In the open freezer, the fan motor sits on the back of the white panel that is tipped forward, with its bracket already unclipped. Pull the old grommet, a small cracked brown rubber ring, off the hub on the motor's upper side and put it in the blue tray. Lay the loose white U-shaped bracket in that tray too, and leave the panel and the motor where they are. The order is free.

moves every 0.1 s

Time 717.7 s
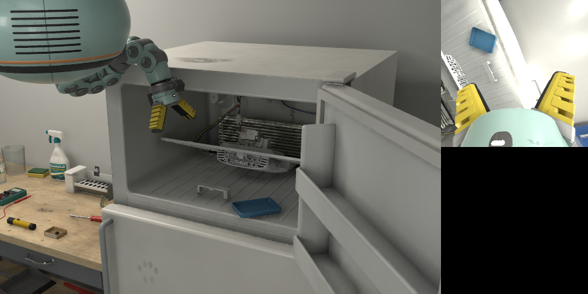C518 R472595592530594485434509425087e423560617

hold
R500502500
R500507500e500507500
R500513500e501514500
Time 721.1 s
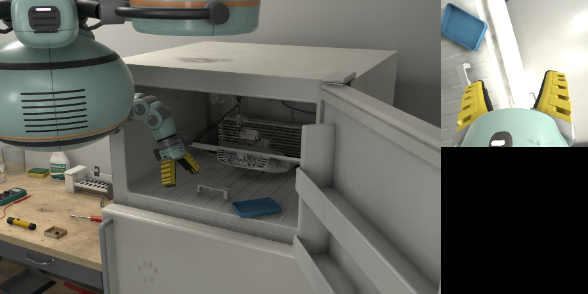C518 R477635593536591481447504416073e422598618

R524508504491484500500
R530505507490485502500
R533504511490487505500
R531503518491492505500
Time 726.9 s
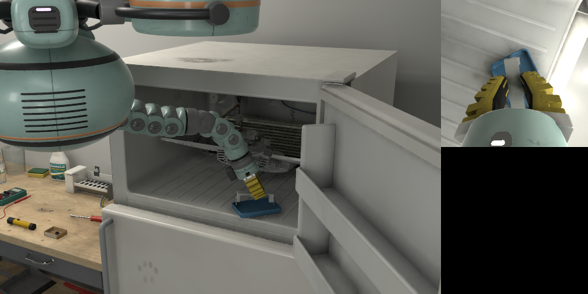C518 R531649603545589501501500400021e469592593

R501510500500499500519
R500506500
R500501500500500500500
hold
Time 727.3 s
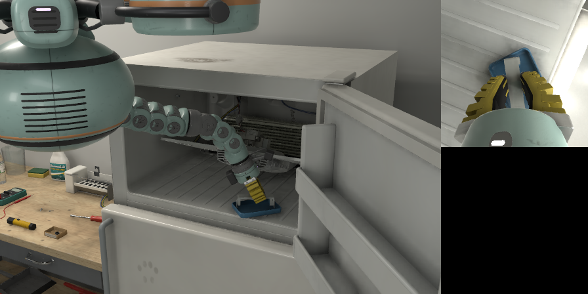C518 R531652603546589501502500400021e470591592

hold
hold
R500500500
hold
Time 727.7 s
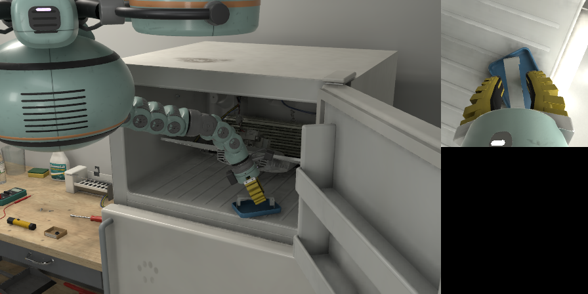C518 R531652603545589501502500400039e470591592

hold
hold
R499489500
R498478500
R499475500e491502506
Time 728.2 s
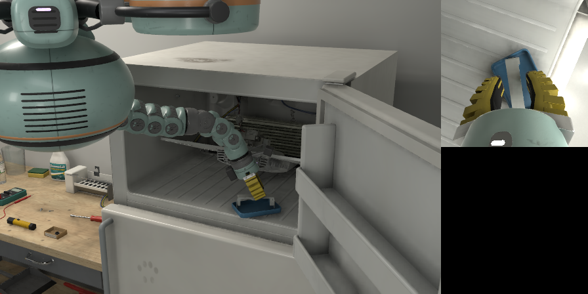C518 R531647603545589501502500400039e468592593

R499477500
R499485500
hold
R500499499
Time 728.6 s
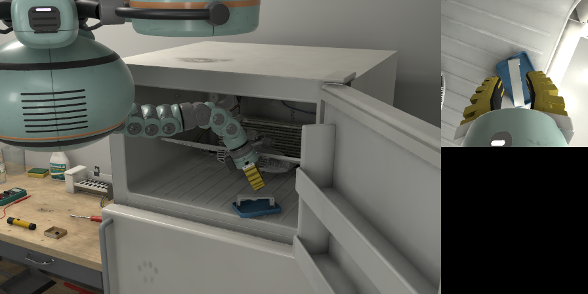C518 R530641603546589501502500400039e467591595

hold
R500500500
R501500499500501500500
R503499496500503498500
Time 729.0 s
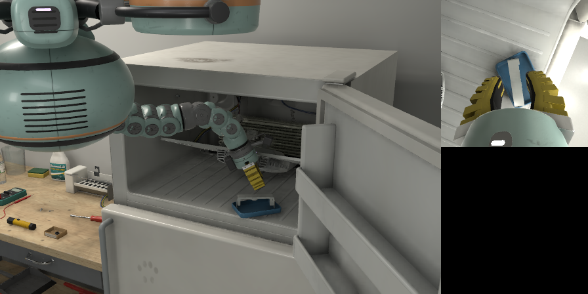C518 R531641603545589501502500400039e467591595

R508497491499506494500
R513496485498508490500
R517492479498511486500
R519487474498513482500
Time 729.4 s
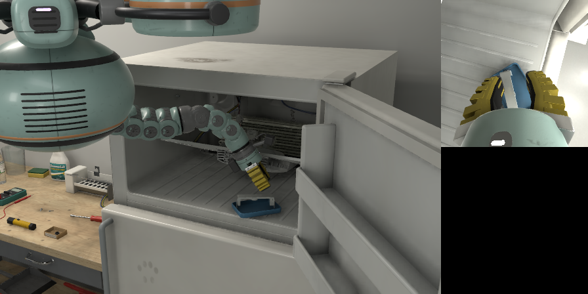C518 R536639597556582493490499401039e466594594

R520482471497514477500
R519478470496513474500e488514499
R516472471496512472500e487515499
R514464475497508469500e487517498
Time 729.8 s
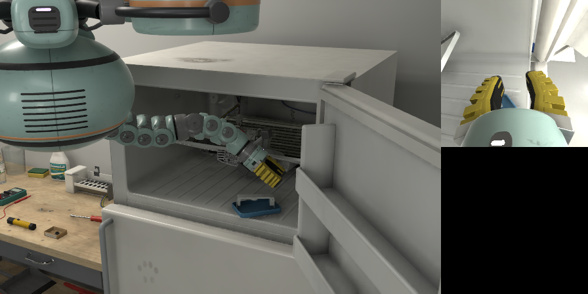C518 R544629585579557477471501404039e462600594

R509460482496504467500
R508439487495499459500
R510410498494492448500
R505399515493483445500
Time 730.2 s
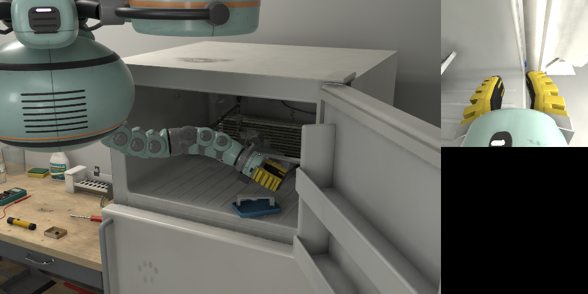C518 R544626578589535470467505406039e457608589

R495412538492473452500e472517508
R483451553492470470500e474520517
R475464555492468477500e474518516
R470462562491464479500e474513508
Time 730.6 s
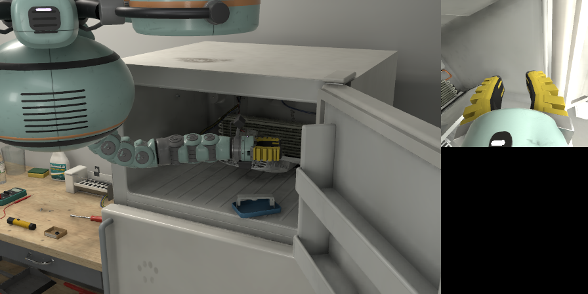C518 R541609592600495499499505400039e448614588

R466485558490465489500e476511499
R468513545490473501500e481510494
R472522536491478506500e485507493
R474525530492481507500e487506494
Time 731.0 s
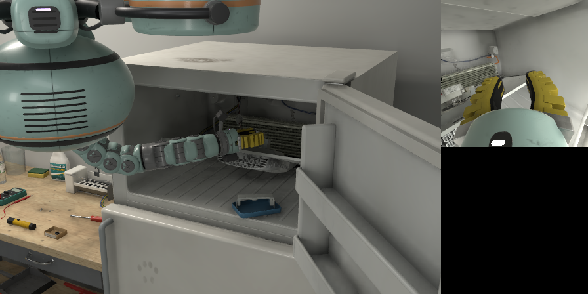C518 R527610613591494541540492409039e439618587

R478523523493485507500e490505494
R482521516495489507500
R487517510496492506500
R492510506497495504500
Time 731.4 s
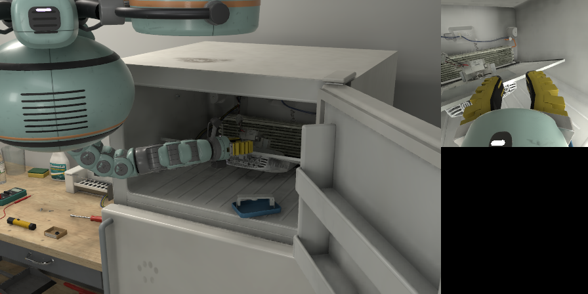C518 R519619621583507556556490418039e436620585

R497504503
hold
hold
hold
